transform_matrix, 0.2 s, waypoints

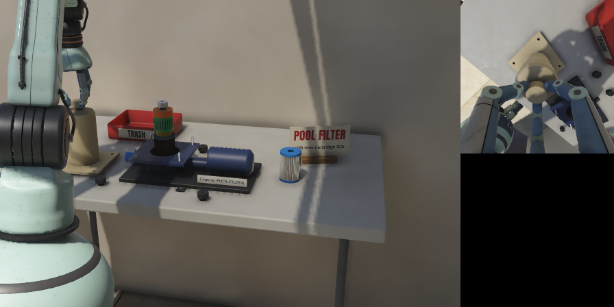R 397 276 947, 0 0 -100, 54 -84 0, 28, tips 0 -23 146, 18 11 146, -20 12 146. Base. Camera -736 -735 1389, 83 41 -38, 44 -90 -1
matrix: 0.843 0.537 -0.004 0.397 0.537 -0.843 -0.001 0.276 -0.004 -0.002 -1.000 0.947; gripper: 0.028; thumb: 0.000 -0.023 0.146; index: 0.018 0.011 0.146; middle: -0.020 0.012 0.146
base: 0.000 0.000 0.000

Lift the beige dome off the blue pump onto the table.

matrix: 0.843 0.537 -0.003 0.397 0.537 -0.843 0.003 0.275 -0.001 -0.004 -1.000 0.941; gripper: 0.014; thumb: 0.000 -0.008 0.139; index: -0.003 0.000 0.134; middle: 0.001 0.000 0.135
